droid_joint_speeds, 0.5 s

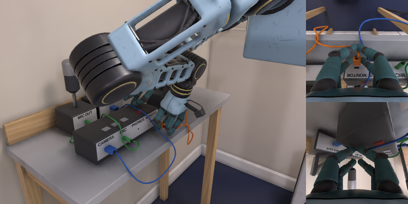R joints 69 17 -103 102 26 -46 -30, 447 125 101, 46 54 -70, -76 64 0, 2, tips 18 -10 131, 19 8 130, -19 9 131, -19 -9 131. L joints 50 47 -98 133 26 -84 3, 309 117 37, 31 0 -95, 1 100 0, 0, tips 19 5 131, 19 -5 131, -19 -15 131, -19 15 130. Torso joints 754. Base. Camera -66 675 417, 56 -73 -40, -79 -61 0

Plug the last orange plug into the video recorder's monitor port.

[0.01, 0.00, 0.00, 0.01, 0.00, -0.01, -0.01, 0.94, 0.002, 0.001, 0.001, 0.000, 0.005, 0.002, 0.000, 0.000, 0.000, 0.000, 0.000, 0.000, 0.00, -0.01, 0.00, 0.00, 0.00, -0.01, 0.00, 1.00, 0.000, 0.000, 0.000, 0.000, 0.000, 0.000, 0.000, 0.000, 0.000, 0.000, 0.000, 0.000, 0.000, 0.000, 0.000, 0.000]
